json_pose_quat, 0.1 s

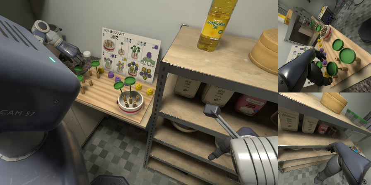R 422 -240 285, 9 14 -99, 98 -18 7, 96, tips 15 -12 123, 21 106 124, 4 106 125, -13 107 122, -28 104 102. L 306 598 175, 28 13 -95, -43 90 0, 65, tips 15 -7 124, 24 -87 125, 7 -87 125, -10 -40 66, -21 -39 59. Base. Camera 97 -196 699, 47 50 -72, 75 -66 3
{"right": {"position": [0.422, -0.240, 0.285], "rotation": [0.026, -0.763, -0.640, -0.082], "gripper": 0.096, "thumb": [0.015, -0.012, 0.123], "index": [0.021, 0.106, 0.124], "middle": [0.004, 0.106, 0.125], "ring": [-0.013, 0.107, 0.122], "little": [-0.028, 0.104, 0.102]}, "left": {"position": [0.306, 0.598, 0.175], "rotation": [0.155, -0.216, 0.963, 0.033], "gripper": 0.065, "thumb": [0.015, -0.007, 0.124], "index": [0.024, -0.087, 0.125], "middle": [0.007, -0.087, 0.125], "ring": [-0.010, -0.040, 0.066], "little": [-0.021, -0.039, 0.059]}, "base": [0.000, 0.000, 0.000]}

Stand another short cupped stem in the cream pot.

{"left": {"position": [0.306, 0.600, 0.172], "rotation": [0.153, -0.221, 0.962, 0.036], "gripper": 0.066, "middle": [0.006, -0.087, 0.125]}}
